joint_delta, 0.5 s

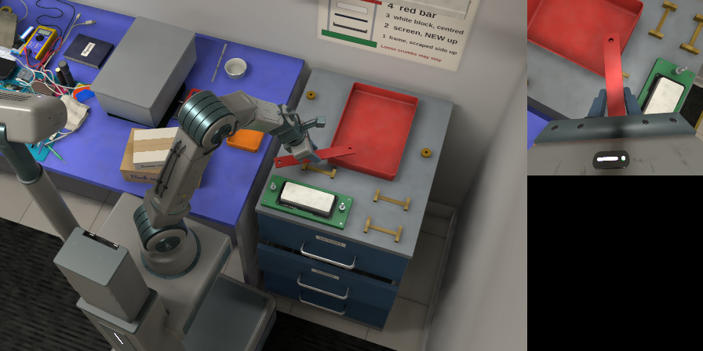R joints 42 21 21 125 -66 22 -91, 486 -241 99, 28 -37 -89, -80 -59 -1, 31. Torso joints 427. Base. Camera -461 -603 1689, 44 25 -86, 43 -90 -4

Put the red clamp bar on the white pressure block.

R511455477558525561652490 B500500500
